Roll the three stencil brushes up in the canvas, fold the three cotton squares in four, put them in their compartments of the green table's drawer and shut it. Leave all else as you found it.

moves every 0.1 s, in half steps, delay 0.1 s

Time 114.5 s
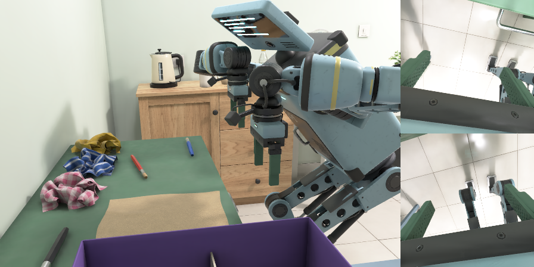C516 R531573536500600500490500600110e507528608 L537579437501600500490500600110e611528416

hold
R499496524
R499492562
R499490589
R497488597
R498488595
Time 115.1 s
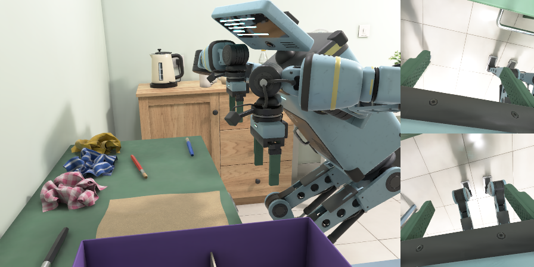C516 R530572550499600499490501600110e506528618 L537579437501600500490500600110e611528416

R499488593e507498595
R498488595501498498500e515500596
R498486595e521506597
R498488595e527510595
R499488593e534508595
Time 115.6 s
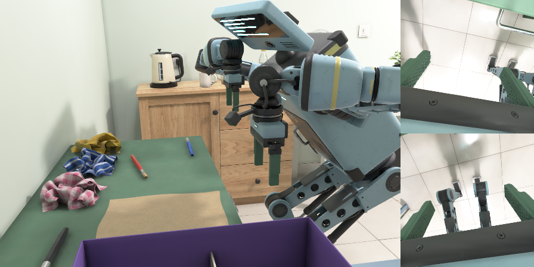C516 R530568575499600499489501599110e509530645 L537579437500600500490500600110e611528416

R499490593e545506600
R496488594e560494605
R496488594e569494601
R499488593
R499488593
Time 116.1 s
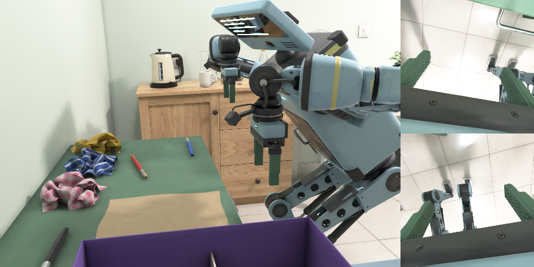C516 R529565601500600500490500599110e523530672 L537579437500600500490500600110e611528416

R497488592
R498492568
R500496531500500500500
hold
hold
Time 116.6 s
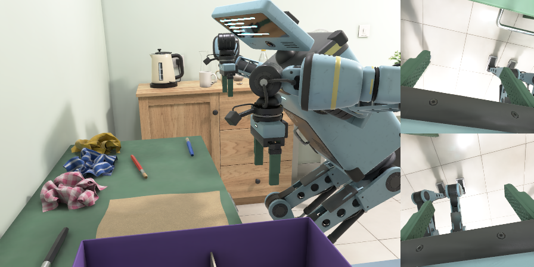C516 R529563618500600500490500599110e539535689 L537579437501600500490500600110e611528416

hold
E510492
E534472
E563448
E581433
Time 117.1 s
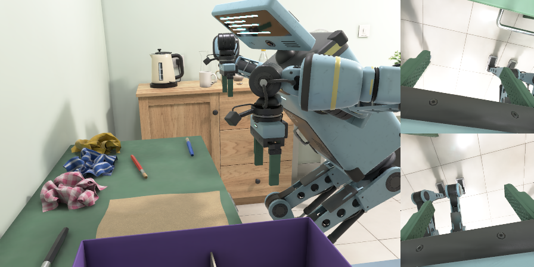C516 R529563617500600500490500599110e538535688 L537579437501600500490500600110e611528416

E578435
E554455
hold
hold
hold
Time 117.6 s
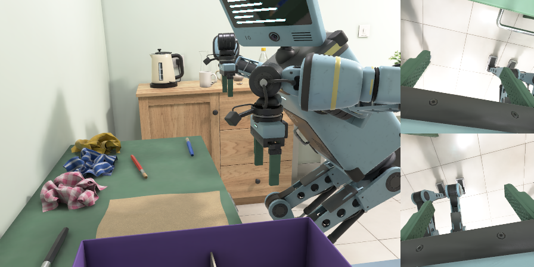C516 R529563617500600500490500599110e538535688 L537579437501600500490500600110e611528416

hold
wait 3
R500494500 L500494500
R500484500e492502494 L500484500e501482502
R500474500e488500492 L500472500e503468500
R500464500500498500500e489492491 L500462500e503462500
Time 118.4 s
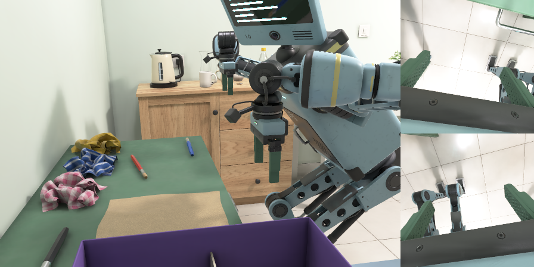C516 R529560617500600500490500599110e537535687 L537575437500600500490500600110e611524416

R500456500e487488488 L501456502e502468499
R500456500e488486486 L500458500e502472499
R500464500e495482491 L500464500e500474497
R500464500e500474494 L500462500500500500500e500472497
R500460500e503466497 L500458500e500468497
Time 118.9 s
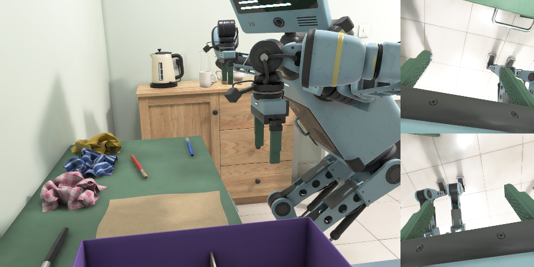C516 R529548618499600500489500599110e535530685 L537564437500600500490500599110e611516416

R500460500e504460499 L500460500e500468497
R500458500e506458500 L500460500e499466498
R500458500e506458500 L500458500e500464500
R500460500e506460500 L500460500e500466500
R500464500e506464500 L500462500e500466500
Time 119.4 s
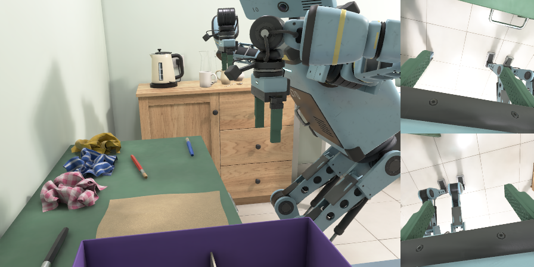C516 R529538618499600500489500599110e536521684 L537554437500600500490500599110e611509415

R500464500e506464500 L499464498e500464500
R500462500e506462500 L497462500e501458502
R500462500e504464499 L498462501e501460502
R500464500e504466499 L500464500e504462502
R499470498e506468500 L500470500e504464502
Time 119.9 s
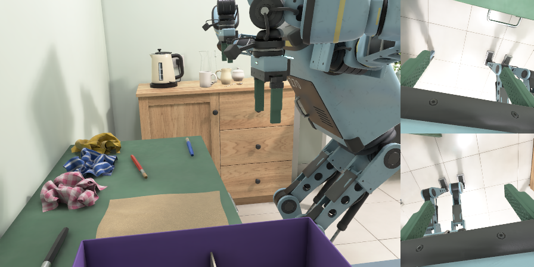C516 R529528618500600500489500599110e537511684 L537544437500600500490500600110e610498416

R499472498e506470500 L500472500e504464502
R500470500e506470500 L500470500e503464500
R500462500e504464499 L500462500e504454502
R500460500e506462500 L500460500e503448503
R500464500e508462501 L500464500e503448503
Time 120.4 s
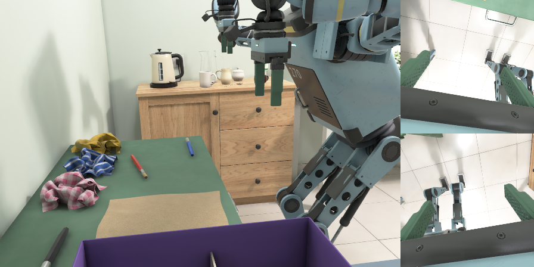C516 R529519617499600500489500599110e538501684 L537534437500600500490500599110e611487416

R500472500e511464504 L498470501e503448503
R500480500e511472504 L498480501e501458502
L500494500e501478502
R500500500 Le501494502
hold
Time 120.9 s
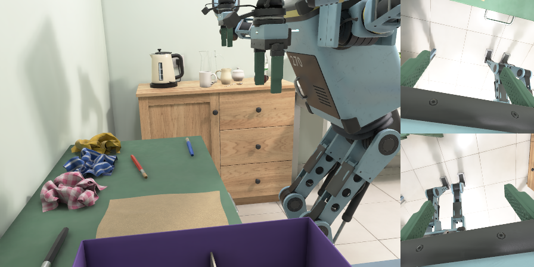C516 R529514618500600500489500599110e540494684 L537530437501600500490500599110e611476417

R500496500500500500500
L500498500
hold
B501501500
B502504500
R499498498 B504508500
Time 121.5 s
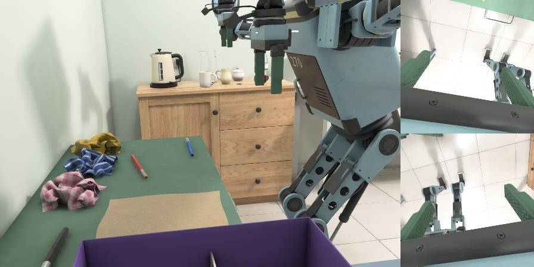C516 R529514618500600500489500599110e540494684 L537529437500600500490500599110e611476417

B507512500
B509515500
B510519500
B512522500
B514525500
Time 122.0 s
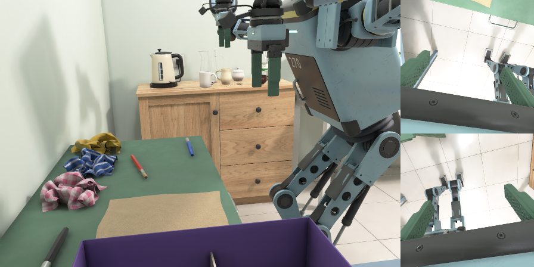C516 R526514610500600500489500599110e537494677 L534529430500600500490500599110e608476410

B516528500
B517530499
B518532499
B519534500
B520536500
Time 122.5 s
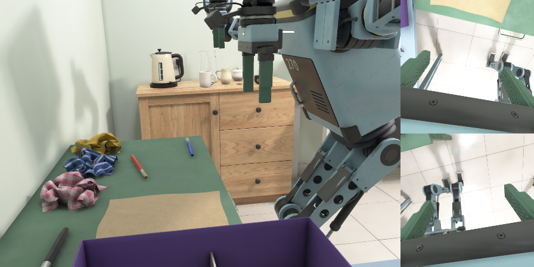C516 R519513594500600500489500599110e530494661 L527529413500600500490500600110e601476393

B521537500
B521538500
B522539500
B522539500
B522538499
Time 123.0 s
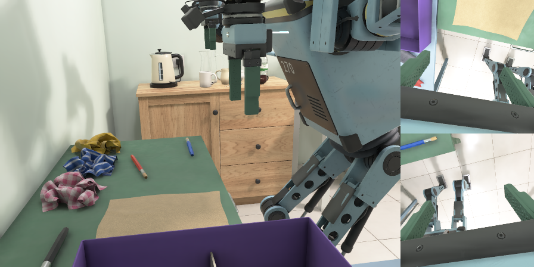C516 R509513570500600500489500599110e519494635 L517529390500600500490500600110e590476367

B521538499
B520537500
B520535500
B519533500
B518532500
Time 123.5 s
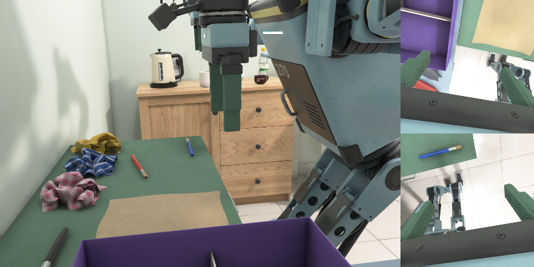C516 R501513551500600500489500599110e512494618 L508529370500600500490500600110e582476350

B516529500
B515527500
B513524500
B512521500
B510518499
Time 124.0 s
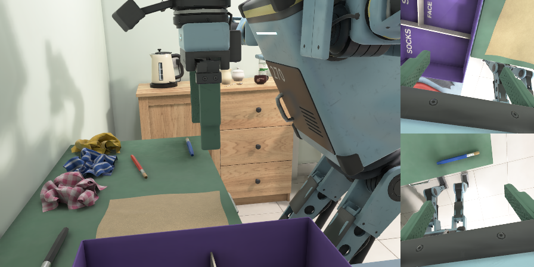C516 R494513535500600500489500599110e505494601 L501529354500600501490500600110e575476334

B508514499
B506510500
B504506501
B501503500
hold
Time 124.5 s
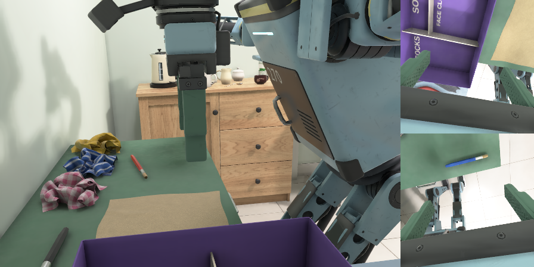C516 R490513527500600500489500599110e501494594 L498529346500600501490500600110e572476327

hold
hold
hold
hold
E487509
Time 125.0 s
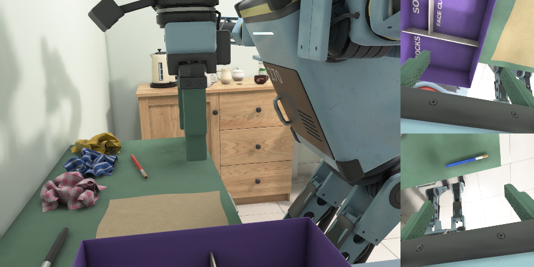C516 R491513527500600500489500599110e502494594 L498529347500600500490500600110e572476327

E459527
E425550
E396569
E380580
E382579
